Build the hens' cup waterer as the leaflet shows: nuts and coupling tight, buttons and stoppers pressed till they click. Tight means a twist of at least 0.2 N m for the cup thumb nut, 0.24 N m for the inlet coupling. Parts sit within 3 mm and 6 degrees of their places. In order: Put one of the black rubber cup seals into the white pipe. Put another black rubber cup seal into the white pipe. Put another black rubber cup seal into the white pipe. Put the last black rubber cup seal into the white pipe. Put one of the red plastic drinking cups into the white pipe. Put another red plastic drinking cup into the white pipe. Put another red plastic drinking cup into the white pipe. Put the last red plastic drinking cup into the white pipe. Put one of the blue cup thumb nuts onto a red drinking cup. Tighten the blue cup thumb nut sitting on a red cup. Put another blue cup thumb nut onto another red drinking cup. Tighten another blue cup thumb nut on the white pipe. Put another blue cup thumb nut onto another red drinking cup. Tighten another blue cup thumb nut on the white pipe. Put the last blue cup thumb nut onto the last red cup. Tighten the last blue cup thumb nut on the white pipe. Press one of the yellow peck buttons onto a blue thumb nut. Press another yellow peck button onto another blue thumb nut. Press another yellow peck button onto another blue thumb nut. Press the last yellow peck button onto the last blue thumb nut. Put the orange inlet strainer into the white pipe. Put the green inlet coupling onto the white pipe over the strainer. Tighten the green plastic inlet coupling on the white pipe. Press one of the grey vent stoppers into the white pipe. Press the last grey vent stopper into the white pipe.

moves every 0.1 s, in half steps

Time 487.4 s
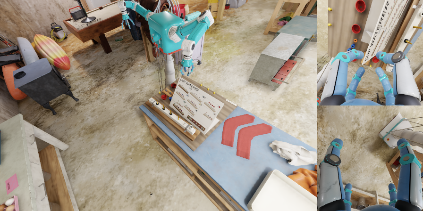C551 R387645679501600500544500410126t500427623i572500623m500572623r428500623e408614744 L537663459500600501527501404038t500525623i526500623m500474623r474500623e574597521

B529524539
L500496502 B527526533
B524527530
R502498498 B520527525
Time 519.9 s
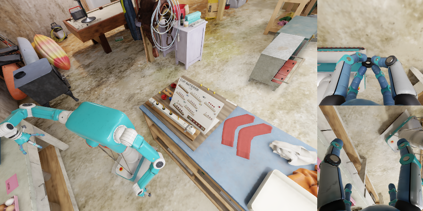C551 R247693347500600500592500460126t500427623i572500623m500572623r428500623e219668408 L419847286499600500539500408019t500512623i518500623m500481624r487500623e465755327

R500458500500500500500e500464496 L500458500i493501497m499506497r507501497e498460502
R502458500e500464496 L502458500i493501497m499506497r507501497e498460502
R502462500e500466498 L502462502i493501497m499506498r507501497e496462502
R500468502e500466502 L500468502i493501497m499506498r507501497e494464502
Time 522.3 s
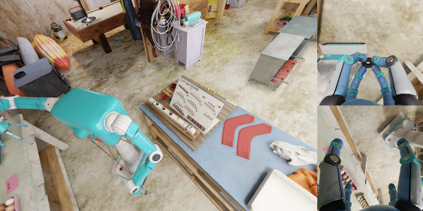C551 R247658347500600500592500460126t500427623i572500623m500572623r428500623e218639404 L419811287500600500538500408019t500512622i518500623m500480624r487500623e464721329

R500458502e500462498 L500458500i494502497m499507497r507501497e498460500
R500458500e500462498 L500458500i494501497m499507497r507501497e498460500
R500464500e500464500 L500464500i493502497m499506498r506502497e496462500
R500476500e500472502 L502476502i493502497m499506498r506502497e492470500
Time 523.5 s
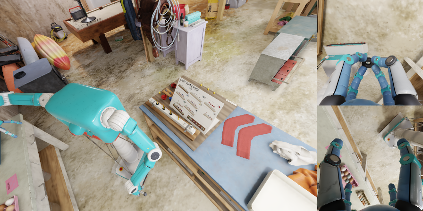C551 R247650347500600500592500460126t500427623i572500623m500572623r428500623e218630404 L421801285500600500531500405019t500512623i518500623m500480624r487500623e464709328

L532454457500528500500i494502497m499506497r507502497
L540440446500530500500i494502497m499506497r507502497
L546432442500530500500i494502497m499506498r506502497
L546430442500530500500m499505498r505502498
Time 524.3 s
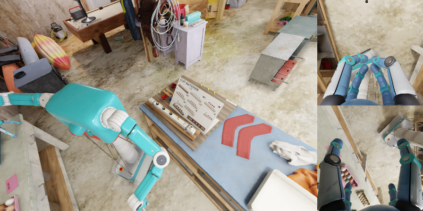C551 R247650347500600500592500460126t500427623i572500623m500572623r428500623e218630404 L438775262500600500490500400012t500511623i515500623m500485623r490500623e478690313

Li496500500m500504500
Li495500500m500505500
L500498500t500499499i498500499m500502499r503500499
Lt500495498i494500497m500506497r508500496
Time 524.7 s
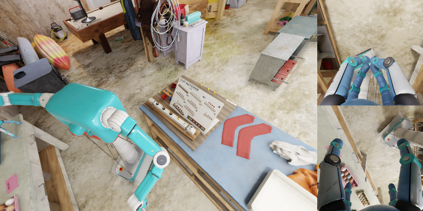C551 R247650347500600500592500460126t500427623i572500623m500572623r428500623e218630404 L438775262500600500490500400007t500509623i511500623m500489623r491500623e478690313

L496490502t500508500i506500500m500494500r492500500
L484476503t500517501i515500501m500485501r483500500
L472456503i516500502m500484502r482500501
L456434504i512500501m500488501
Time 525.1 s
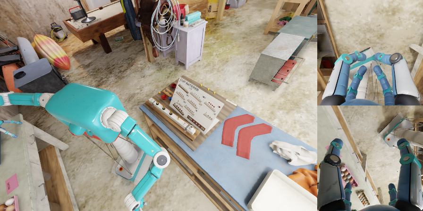C551 R247649347500600500592500460126t500427623i572500623m500572623r428500623e218630404 L433769263500600500490500400032t500523623i522500623m500478623r479500623e479688312

L446420506m500494500
L442412506
L440412506
L440410506
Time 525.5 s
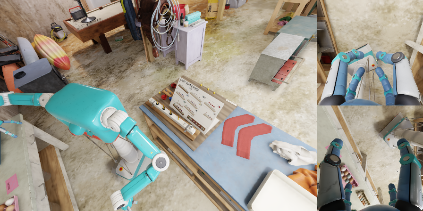C551 R247649347500600500592500460126t500427623i572500623m500572623r428500623e218630404 L420750264500600499491499400038t500525623i526500623m500475623r475500623e478685307

L440410506
L440412506
L440414506
L442414506
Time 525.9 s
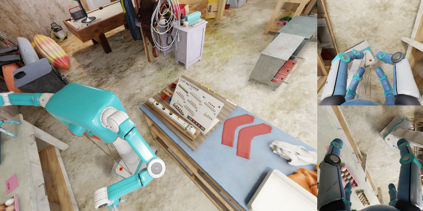C551 R247649347500600500592500460126t500427623i572500623m500572623r428500623e218630404 L407731265499600500491500400038t500525623i526500623m500474623r474500623e472682299

L448424506502502498500e464480453
L462442504e474468457
L476462503500500500500e487468471
L490482502
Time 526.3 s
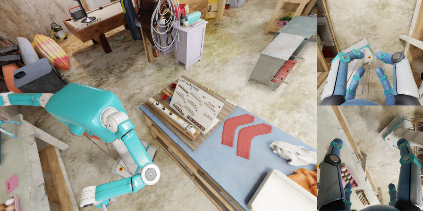C551 R247649347500600500592500460126t500427623i572500623m500572623r428500623e218630404 L399720265500600500490500400038t500525623i526500623m500474623r474500623e466677290

hold
hold
hold
B500500501
B501500506
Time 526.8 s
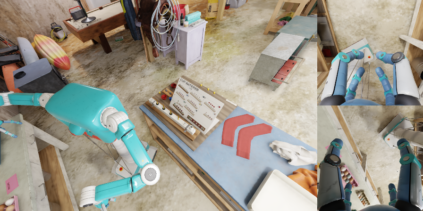C551 R247649347500600500592500461126t500427623i572500623m500572623r428500623e218630404 L399720266500600500490500400038t500525623i526500623m500474623r474500623e466676290

B502500515
B502500525
R502498502 L502498502 B503501533
B505502539
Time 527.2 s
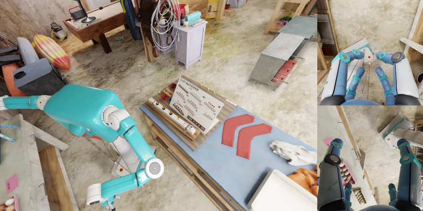C551 R249649338500600500595500468126t500427623i572500623m500572623r428500623e216630394 L407720268500600500498500400038t500525623i526500623m500474623r474500623e471676296

R500498496 L502498500 B506503546
B506504552
B507505558
B508507560
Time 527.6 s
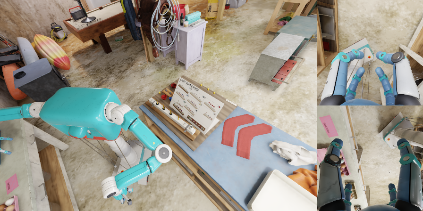C551 R255649318500600500598500483126t500427623i572500623m500572623r428500623e214630367 L422720274500600500513500401038t500525623i526500623m500474623r474500623e482676313

B508509562
B508510566
R500498502 L500498502 B510513569
B511515568
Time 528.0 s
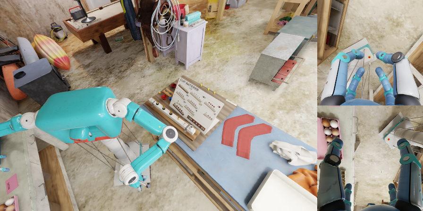C551 R272649288500600500600500509126t500427623i572500623m500572623r428500623e218630329 L445720289500600500539500408038t500525623i526500623m500474623r474500623e492676338

R504498498 B511517565
B510519565
B510522561
B509525557
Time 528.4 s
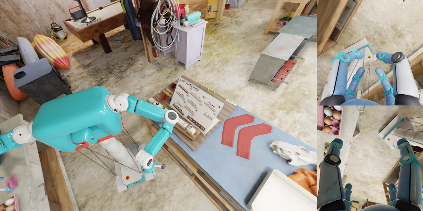C551 R295649263500600500594500533126t500427623i572500623m500572623r428500623e233630289 L462720306500600500560500420038t500525623i526500623m500474623r474500623e495676366

B509527556
B508529554
B507531550
R500498502 B506534544
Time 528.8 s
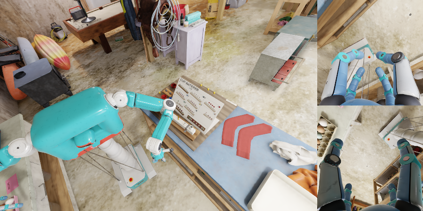C551 R317650247500600500586500551126t500427623i572500623m500572623r428500623e254630258 L473720322500600500574500433038t500525623i526500623m500474623r474500623e493676390

B505536539
L502498500 B504538531
B503539525
R498498502 B501541518
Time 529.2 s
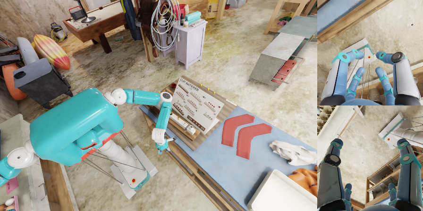C551 R339650237500600500576500565126t500427623i572500623m500572623r428500623e274630237 L480720337500600500585500447038t500525623i526500623m500474623r474500623e488676407

B500543510
B499544508
R494496504 L496496502 B499544506
hold
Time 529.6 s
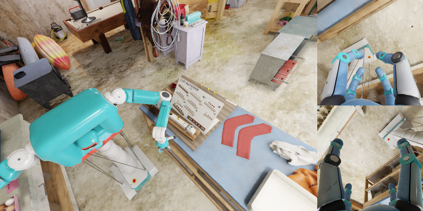C551 R341649236500600500575500566126t500427623i572500623m500572623r428500623e277630234 L480720339500600500586500449038t500525623i526500623m500474623r474500623e487676410

B503544505
B511544506
B520544491
B528543482
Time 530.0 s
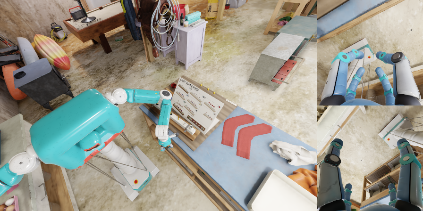C551 R351649232500600500572500569126t500427623i572500623m500572623r428500623e286630227 L485720340500600500588500453038t500525623i526500623m500474623r474500623e487676412

B536542480
B543542479
L500498500 B550541478
R500498500 B557540478
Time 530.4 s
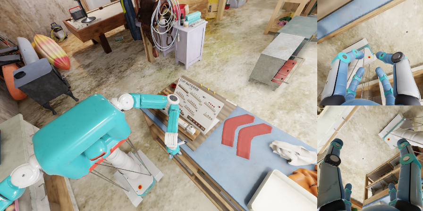C551 R365649218500600500572500570126t500427623i572500623m500572623r428500623e299630214 L498720326500600500588500453038t500525623i526500623m500474623r474500623e500676399

B562539478
B566538478
B569536478
B572535477
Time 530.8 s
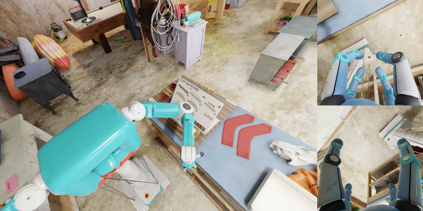C551 R385649197500600500572500570126t500427623i572500623m500572623r428500623e318629195 L518720306500600500588500453038t500525623i526500623m500474623r474500623e519676380

B573534477
B572533477
B572532477
B570530477
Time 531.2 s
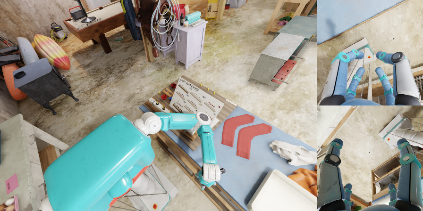C551 R406650175500600500572500570126t500427623i572500623m500572623r428500623e340629173 L540720284500600500588500453038t500525623i526500623m500474623r474500623e541676358

B567529477
B563528477
B558527477
B552527477
